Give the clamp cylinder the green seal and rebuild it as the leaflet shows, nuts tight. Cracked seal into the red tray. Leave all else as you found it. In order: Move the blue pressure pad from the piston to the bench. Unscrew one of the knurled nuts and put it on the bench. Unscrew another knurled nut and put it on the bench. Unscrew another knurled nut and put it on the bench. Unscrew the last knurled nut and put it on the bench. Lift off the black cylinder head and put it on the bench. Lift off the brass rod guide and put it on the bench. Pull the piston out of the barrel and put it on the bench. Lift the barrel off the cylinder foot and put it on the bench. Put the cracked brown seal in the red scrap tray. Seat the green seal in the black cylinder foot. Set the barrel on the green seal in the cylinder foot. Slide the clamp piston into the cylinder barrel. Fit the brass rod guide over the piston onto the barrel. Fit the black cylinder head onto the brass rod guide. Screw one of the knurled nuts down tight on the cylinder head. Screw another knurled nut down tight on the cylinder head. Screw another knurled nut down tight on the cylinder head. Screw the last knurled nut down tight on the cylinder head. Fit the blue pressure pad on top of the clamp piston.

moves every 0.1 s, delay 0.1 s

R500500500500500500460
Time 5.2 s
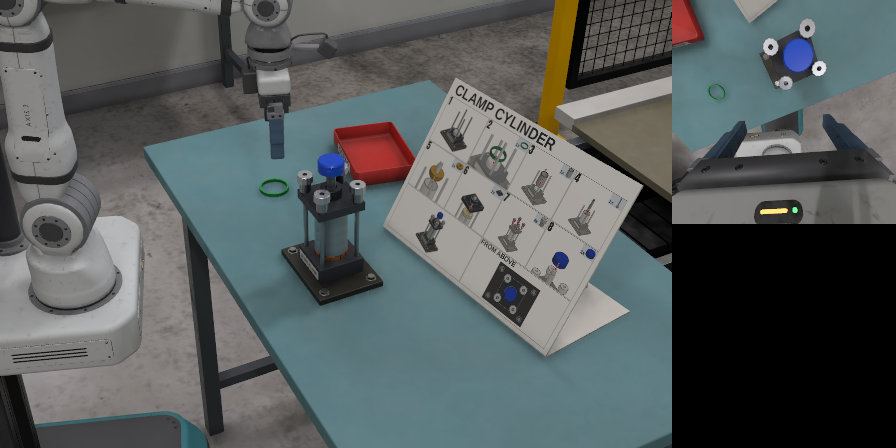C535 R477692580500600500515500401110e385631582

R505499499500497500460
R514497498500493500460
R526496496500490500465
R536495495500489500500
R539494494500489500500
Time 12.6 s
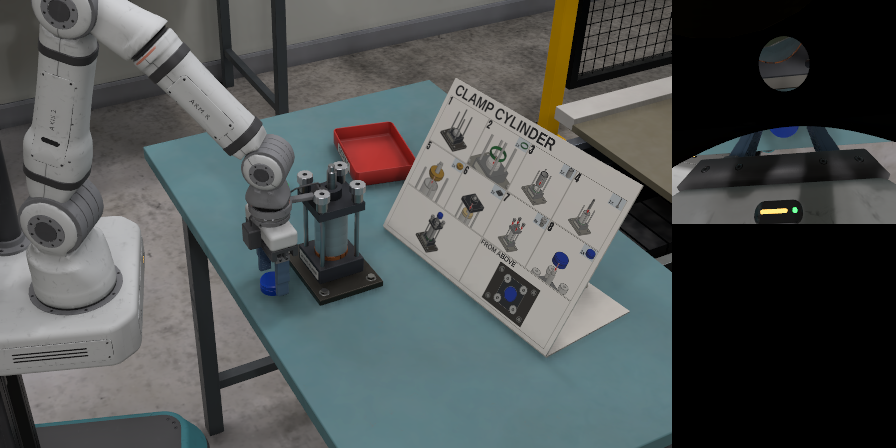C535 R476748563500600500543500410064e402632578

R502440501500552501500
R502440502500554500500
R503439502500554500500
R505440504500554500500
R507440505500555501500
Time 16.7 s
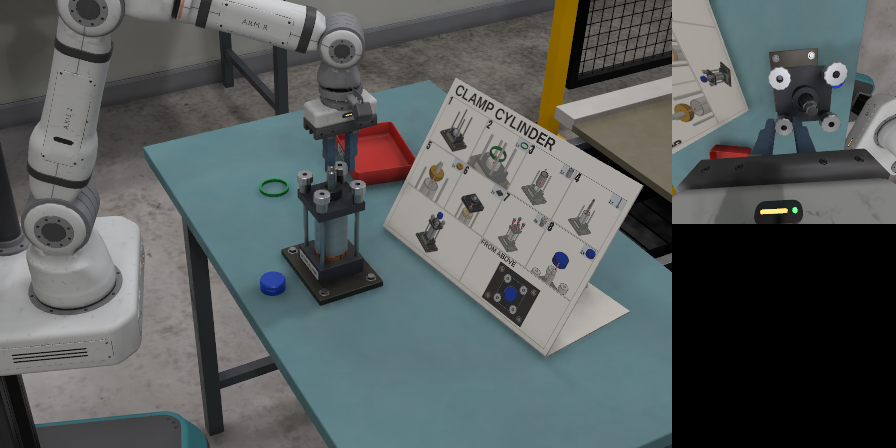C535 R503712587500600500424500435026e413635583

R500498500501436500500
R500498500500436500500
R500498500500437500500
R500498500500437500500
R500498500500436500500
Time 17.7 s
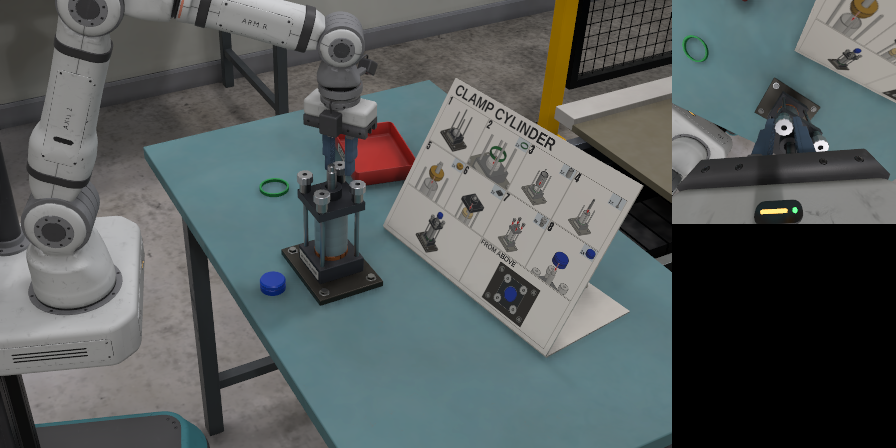C535 R503712587500600499599500489026e413634583

R500498500500436500500
R500498500500437500500
R500498500500437500500
R501498500500436500500
R501498500500440500500
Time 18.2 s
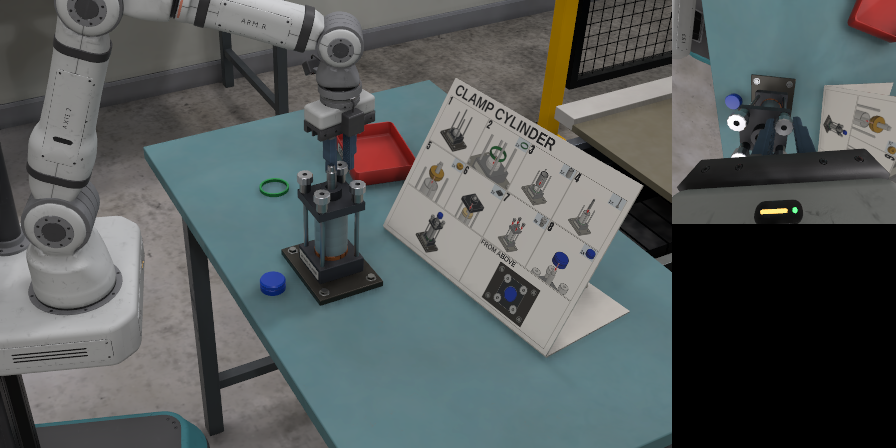C535 R503712587501600500554500584026e413634583

R501498500500461500500
R501498500500484500500
hold
hold
R501498500500500500510
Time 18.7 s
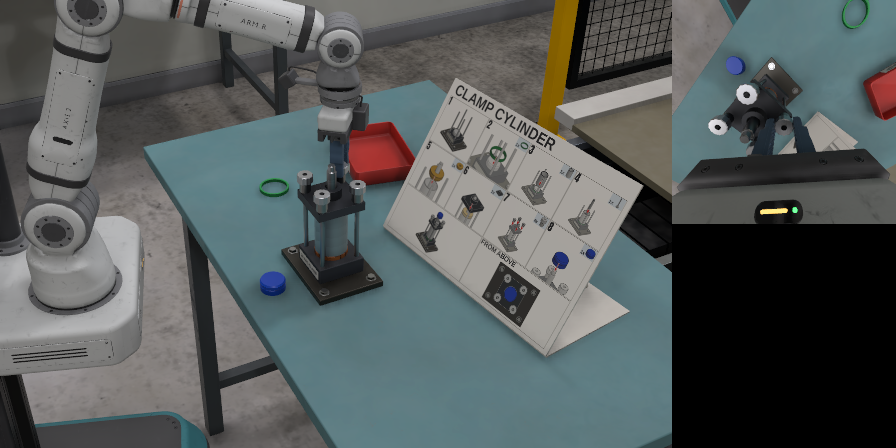C535 R503712587500600500522500598026e413634583

hold
hold
hold
R499500500500505500500
R499500500500525500500
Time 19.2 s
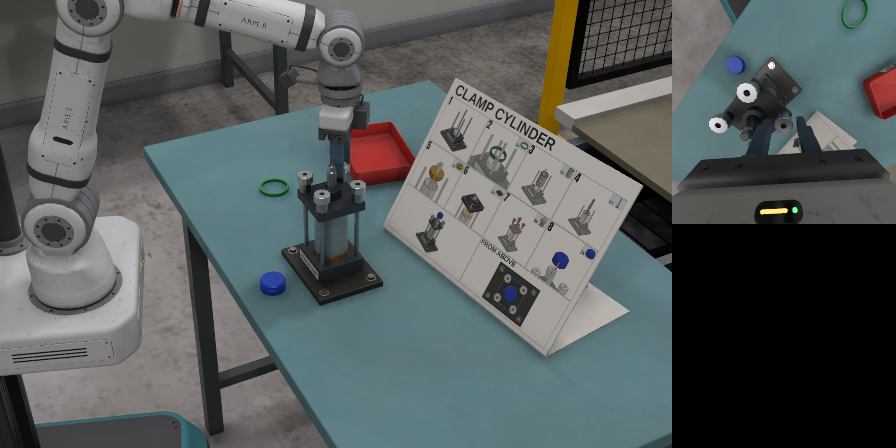C535 R504711587501600500523500597036e413634583

R499500500500548500500
R500500500500561500500
R500500500500563500500
R500500500500563500500
R500500500500563501500
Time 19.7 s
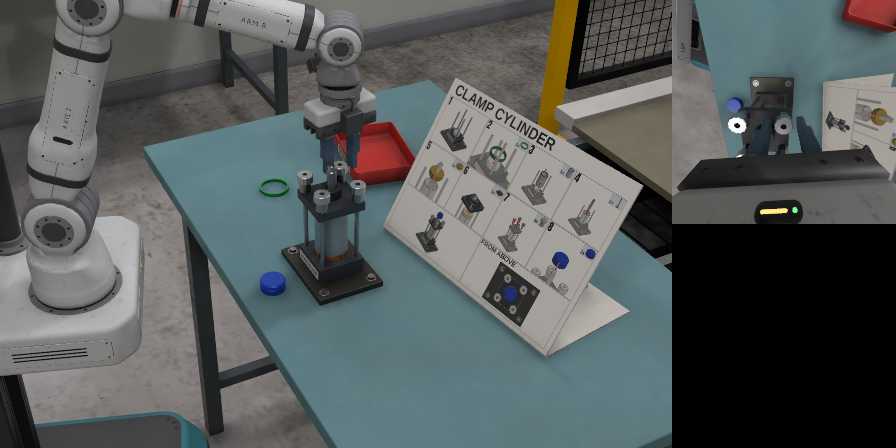C535 R504711587501600500593500536036e413634583

R500500500500564501500
R500500500500564500500
R499499500500563500500
R499499500500563500500
R500500500500564500500
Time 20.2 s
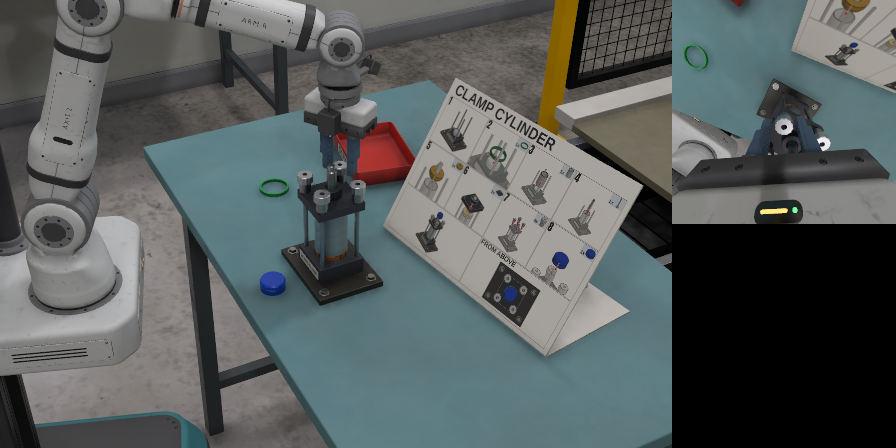C535 R503711587500600500574500433036e413634583

R500500500500564500500
R500500500500563500500
R500499500500563500500
R500500500500563500500
R500500500500564500500
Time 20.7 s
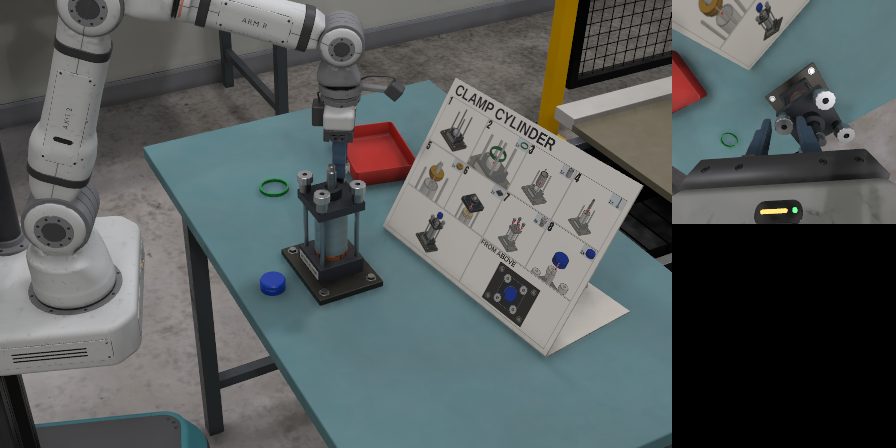C535 R504711587500600500462500407036e413634583

R500500500500564500500
R500500500500563500500
R500499500500563500500
R500499500500564500500
R500500500500564500500
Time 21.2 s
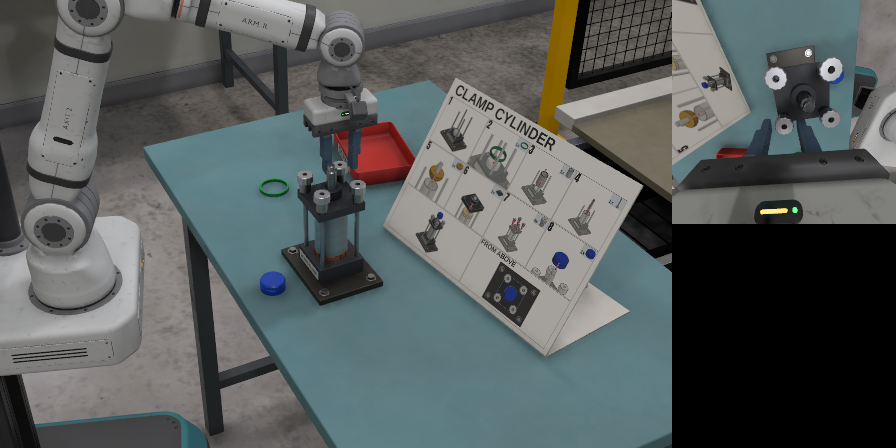C535 R504711587500600500402500482036e413634583

R500500500500563500500
R500500500500563500500
R500500500500563499500
R500500500500564499500
R500499500500560500478
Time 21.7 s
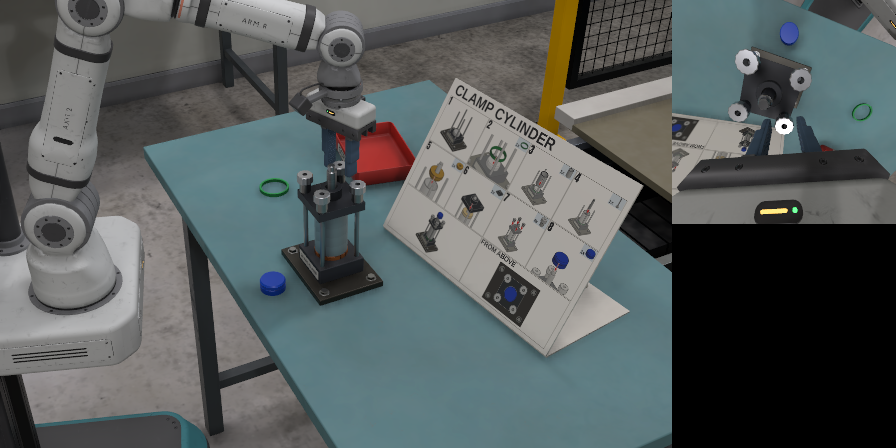C535 R504711587501600500440500580036e413634583

R500499500500539500500
R500500500500516500500
hold
hold
hold
R499500500500496500490
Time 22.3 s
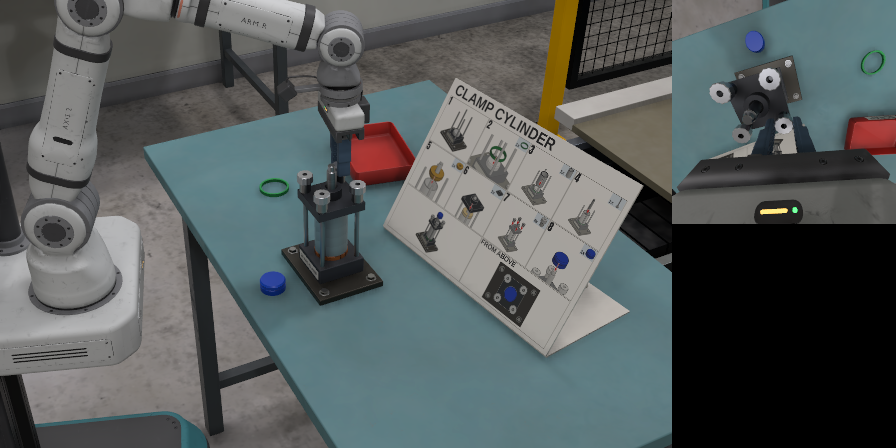C535 R504711587501600500471500596026e413634583

R499500500500475500500
R499500500500452500500
R499500500500439500500
R500500500500436500500
R500500499500436500500
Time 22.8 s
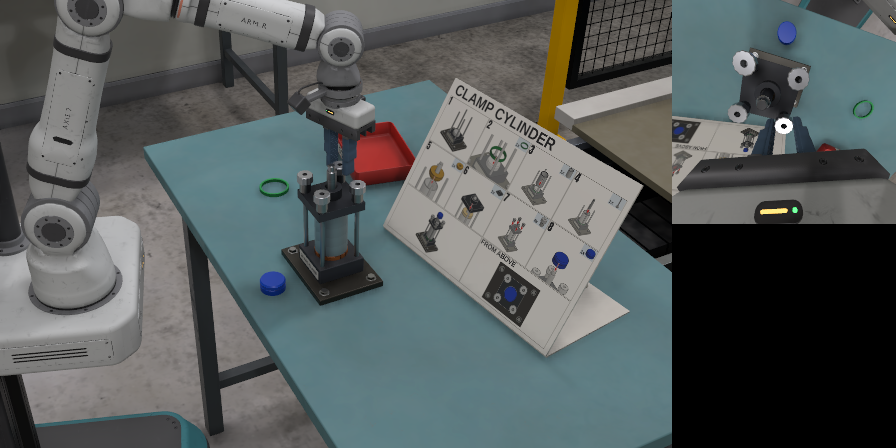C535 R504711587500600500408500539026e413634583

R500500499500437500500
R500500499500437500500
R500500499500436500500
R500500499500436500500
R501500499500437500500
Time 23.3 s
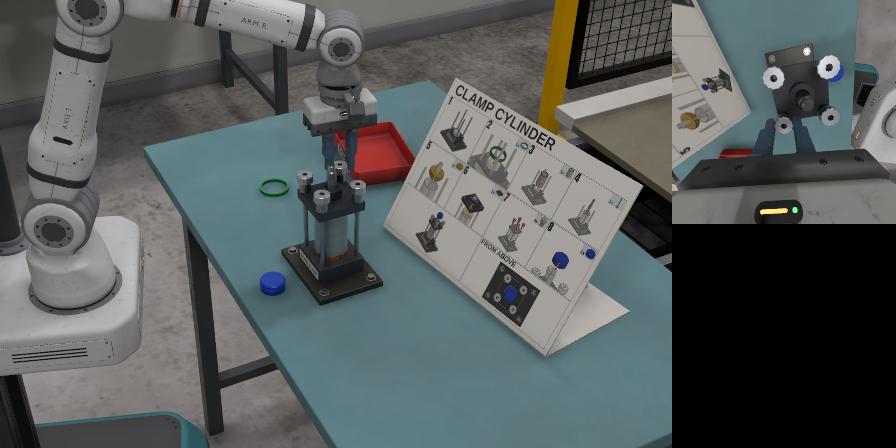C535 R503711587500600500417500444026e413634583

R501500499500437500500
R501500499500436500500
R501500500500436500500
R501500500500437500500
R501500500500437500500
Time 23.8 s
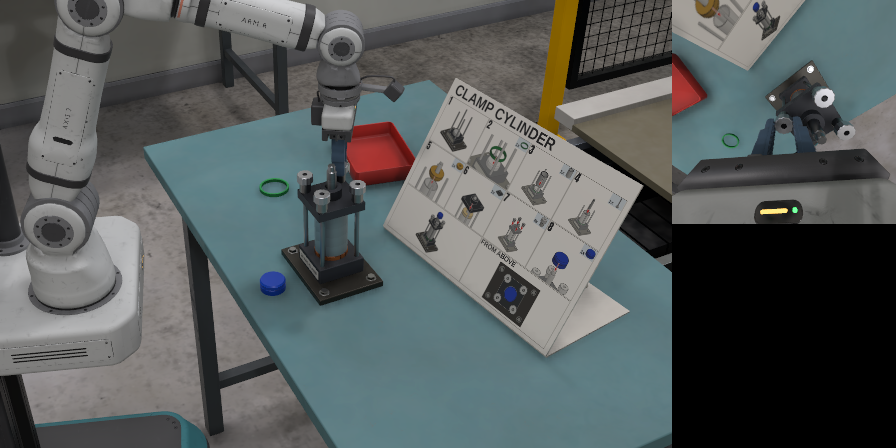C535 R503711587499600500524500403026e413634583

R501500500500436500500
R501500500500436500500
R501500501500436500500
R501500501500437500500
R501500501500437500500
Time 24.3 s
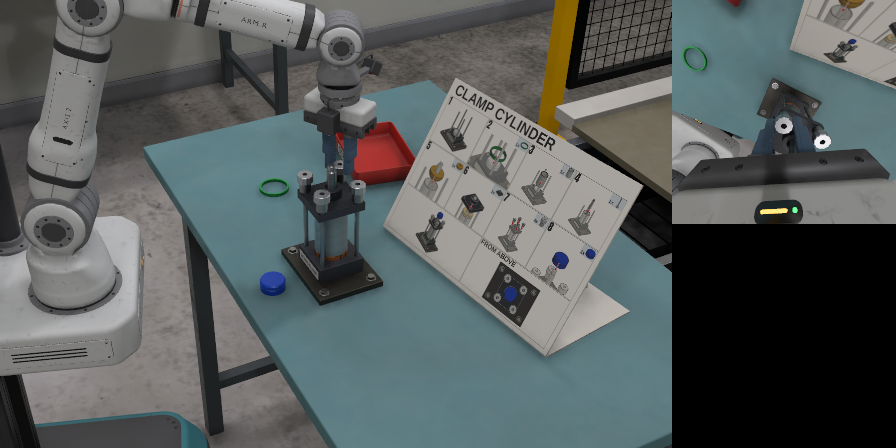C535 R503711586500600499595500468026e413634583

R501500501500436500500
R501500501500436500500
R500500501500436500500
R500500501500437501500
R500500501500437501500
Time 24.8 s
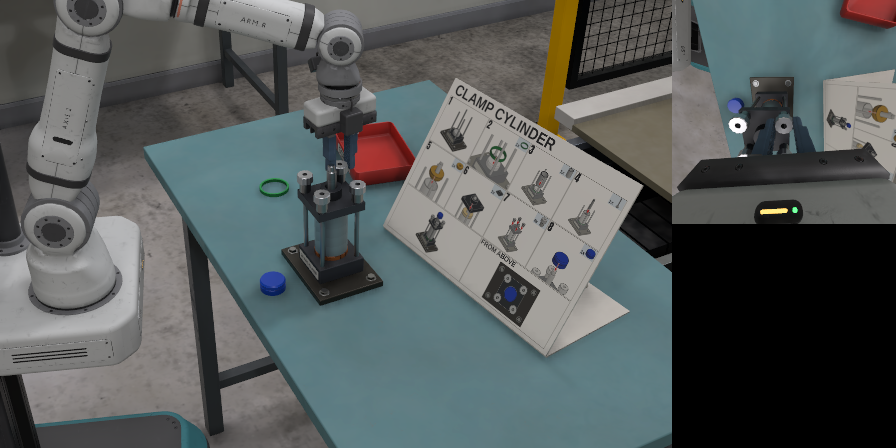C535 R504711587501600500571500570026e413634583

R500500501500440500500
R500500501500461500500
R499500500500484500500
hold
hold
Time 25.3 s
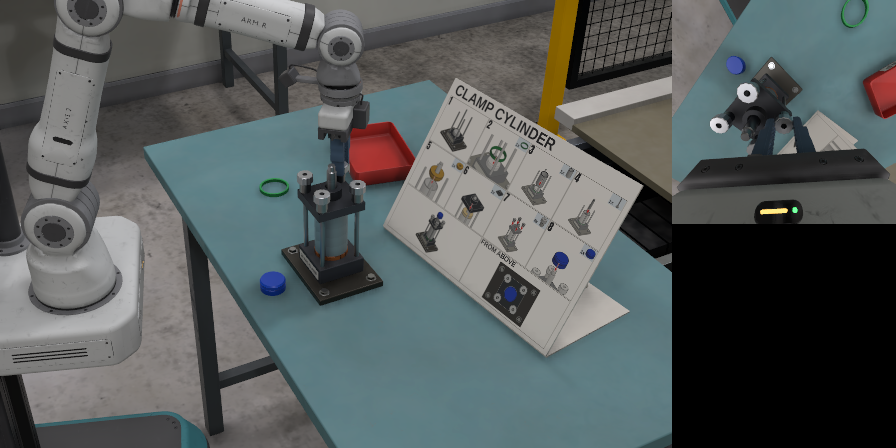C535 R504711587501600500522500598026e412634583

R499500500500500500510
hold
hold
hold
R501499500500504500500
R500499500500525500500
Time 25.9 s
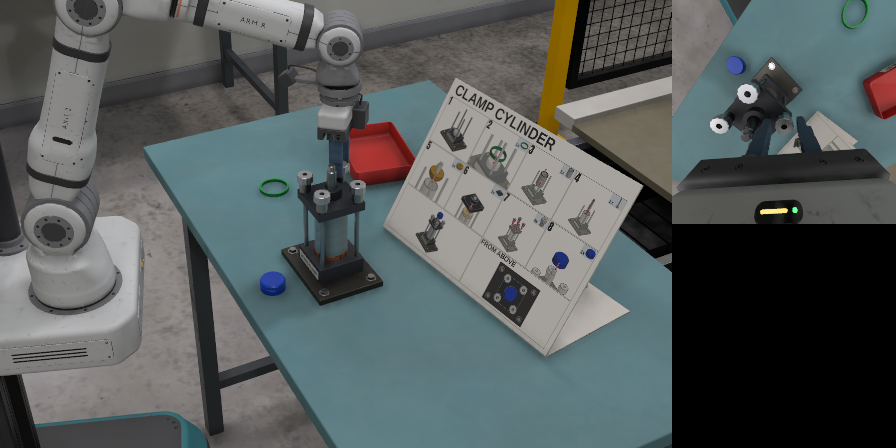C535 R504711587501600500524500597036e412634583

R500500500500548500500
R500500500500560500500
R500500500500563500500
R500500500500564500500
R500500500500564500500
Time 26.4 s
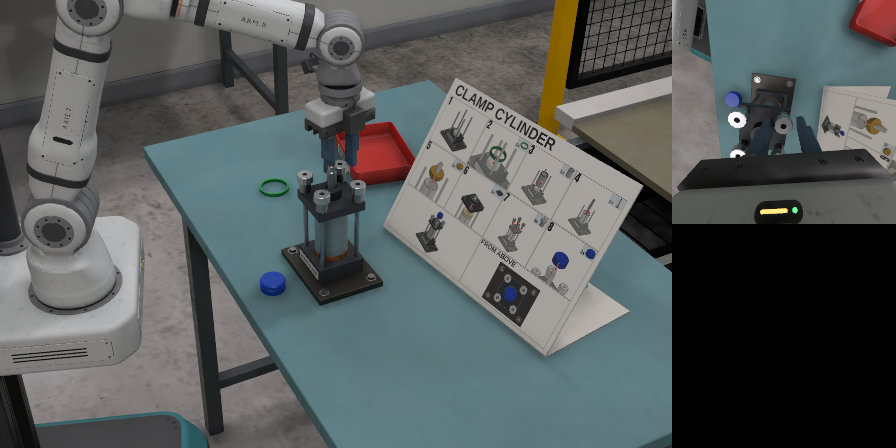C535 R504711587500600500593500535036e413634583

R500500500500563500500
R500500500500563500500
R499500500500563500500
R500499500500564500500
R500500500500564500500
